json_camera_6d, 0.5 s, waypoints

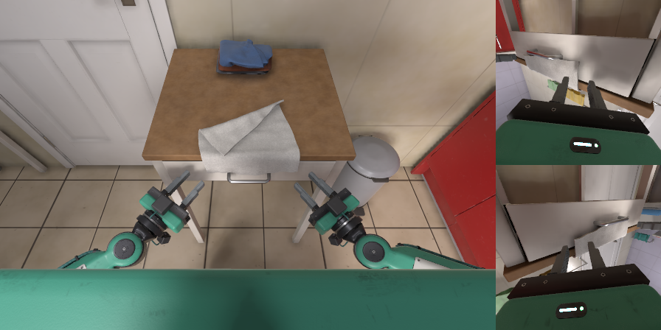R 148 45 617, -57 -68 45, -81 55 -19, 38. L -141 40 617, 57 -69 44, -81 -54 21, 38. Base. Head 0 56. Camera 1288, 0 -56 -83
{"right": {"position": [0.148, 0.045, 0.617], "rotation": [0.118, 0.476, 0.871, -0.811, 0.553, -0.193], "gripper": 0.038}, "left": {"position": [-0.141, 0.040, 0.617], "rotation": [-0.097, 0.476, 0.874, -0.814, -0.543, 0.205], "gripper": 0.038}, "base": [0.000, 0.000, 0.000], "head": [0.001, 0.977]}

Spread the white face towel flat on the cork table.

{"right": {"position": [0.117, 0.041, 0.623], "rotation": [0.012, 0.557, 0.830, -0.994, 0.095, -0.049], "gripper": 0.038}, "left": {"position": [-0.108, 0.040, 0.628], "rotation": [0.009, 0.549, 0.836, -0.994, -0.083, 0.066], "gripper": 0.038}, "base": [0.000, 0.000, 0.000], "head": [0.001, 0.976]}
